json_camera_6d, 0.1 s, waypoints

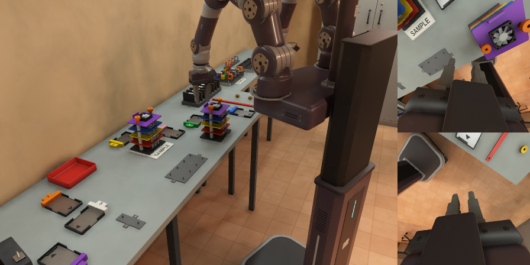R 382 -282 1640, 4 88 47, -20 -46 87, 21. L 14 -141 1399, 3 89 46, 94 -18 28, 37. Base. Camera 1604, -4 -88 -47
{"right": {"position": [0.382, -0.282, 1.640], "rotation": [-0.979, 0.126, -0.161, -0.201, -0.455, 0.867], "gripper": 0.021}, "left": {"position": [0.014, -0.141, 1.399], "rotation": [-0.326, -0.424, 0.845, 0.945, -0.176, 0.276], "gripper": 0.037}, "base": [0.000, 0.000, 0.000]}

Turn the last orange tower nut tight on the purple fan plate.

{"right": {"position": [0.382, -0.282, 1.640], "rotation": [-0.979, 0.125, -0.161, -0.201, -0.455, 0.868], "gripper": 0.021}, "left": {"position": [0.059, -0.174, 1.463], "rotation": [-0.076, -0.466, 0.882, 0.997, -0.067, 0.050], "gripper": 0.037}, "base": [0.000, 0.000, -0.001]}
